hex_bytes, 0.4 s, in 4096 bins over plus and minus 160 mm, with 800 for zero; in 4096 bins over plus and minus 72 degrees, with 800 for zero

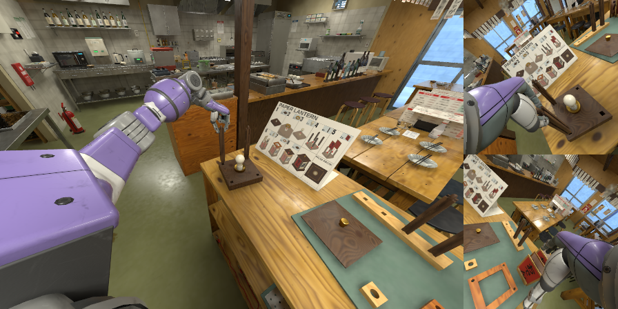R 504 201 -49, 0 100 0, 65 0 76, 96, tips 15 -12 123, 21 106 124, 4 106 125, -13 107 122. L -45 324 608, 1 100 0, -94 1 -35, 5, tips 16 -32 124, 16 -59 125, 6 -45 62, -10 -43 56. Base. Head 40 37. Camera 555, 0 60 80, 100 0 0

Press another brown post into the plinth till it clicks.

8008008008008008000008008008008008008008008008008008008007F27FD83E800800800FFF800800800800800800800800800800800800800800800800800
